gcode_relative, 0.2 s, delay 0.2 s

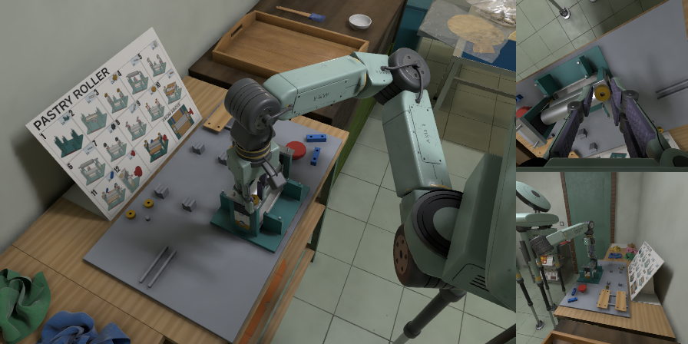R 577 8 176, 0 0 -100, 45 90 0, 27. Camera 345 428 845, 29 -56 -77, -88 -47 0

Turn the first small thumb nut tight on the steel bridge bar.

G91 G1 X0.0 Y0.0 Z0.0 A0.1 B0.0 C23.1 S27.0
